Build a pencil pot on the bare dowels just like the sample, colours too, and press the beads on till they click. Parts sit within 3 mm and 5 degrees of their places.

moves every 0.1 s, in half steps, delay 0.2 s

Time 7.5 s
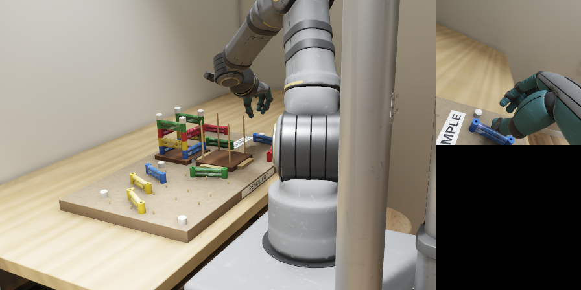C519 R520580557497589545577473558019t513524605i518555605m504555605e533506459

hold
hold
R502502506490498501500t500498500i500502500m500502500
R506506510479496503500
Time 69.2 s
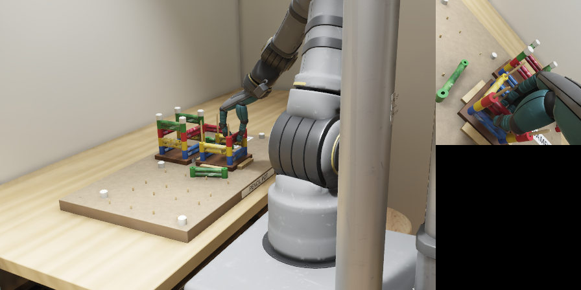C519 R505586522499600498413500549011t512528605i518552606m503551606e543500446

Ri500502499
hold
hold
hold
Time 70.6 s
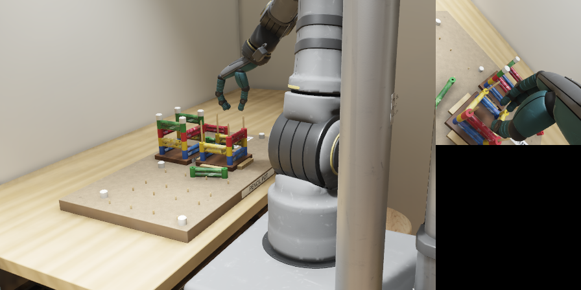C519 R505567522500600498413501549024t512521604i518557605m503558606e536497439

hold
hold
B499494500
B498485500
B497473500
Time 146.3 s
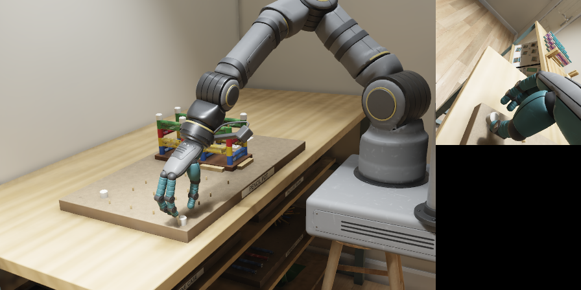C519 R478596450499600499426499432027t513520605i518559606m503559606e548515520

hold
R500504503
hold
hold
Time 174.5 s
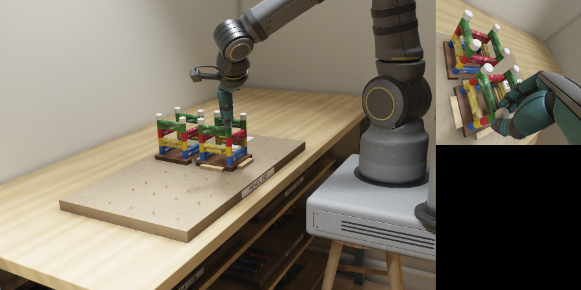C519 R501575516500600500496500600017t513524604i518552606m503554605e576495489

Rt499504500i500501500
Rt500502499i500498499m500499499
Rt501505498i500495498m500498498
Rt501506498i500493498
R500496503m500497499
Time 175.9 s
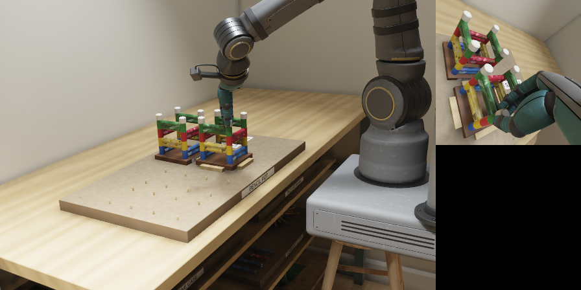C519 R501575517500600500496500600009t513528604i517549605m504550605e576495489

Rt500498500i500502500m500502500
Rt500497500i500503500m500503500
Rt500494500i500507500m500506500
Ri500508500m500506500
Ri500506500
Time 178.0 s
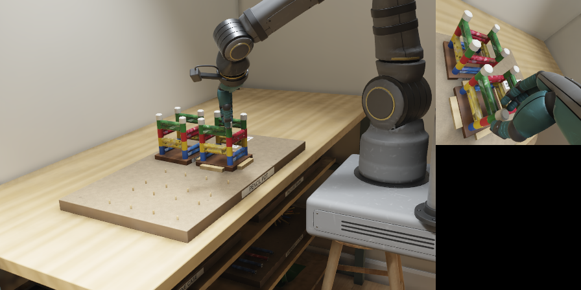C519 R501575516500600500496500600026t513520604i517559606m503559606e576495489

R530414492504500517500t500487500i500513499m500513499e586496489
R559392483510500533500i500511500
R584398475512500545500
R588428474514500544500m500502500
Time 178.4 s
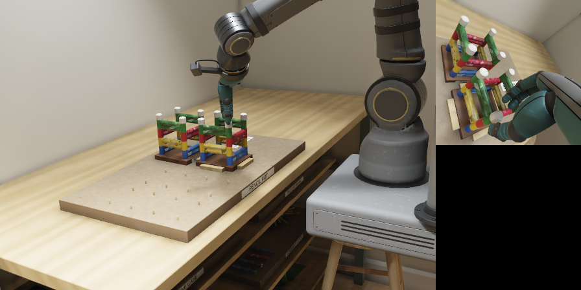C519 R501570516498600501496499600039t513514605i517565605m503566606e580495488

R571458478512500535500
R549478487508500525500
R524492495
hold
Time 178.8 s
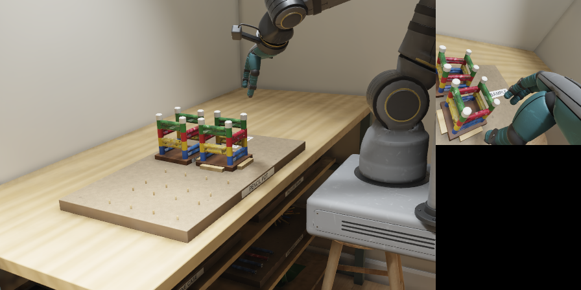C519 R515555512473596508497490599052t513507604i518572606m503572605e608499485

hold
hold
hold
hold
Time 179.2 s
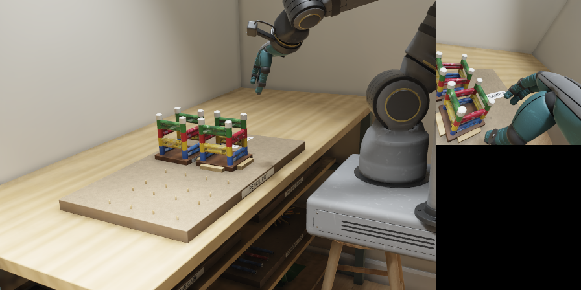C519 R518554511467594510497488599053t513507604i518572606m503572605e614502484

hold
hold
hold
hold
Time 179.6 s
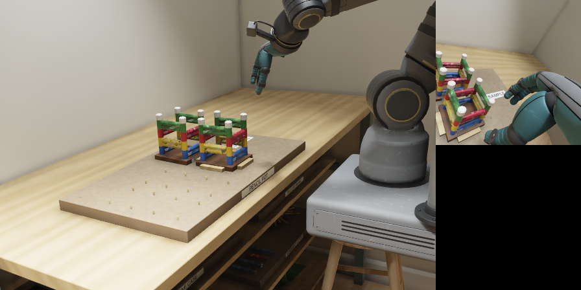C519 R518554511468594510498488599053t513507604i518572606m503572605e613502484

hold
hold
hold
hold
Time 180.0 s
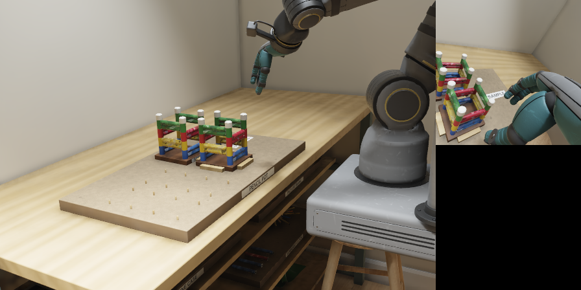C519 R518554511468594510498488599053t513507604i518572606m503572605e613502484

done
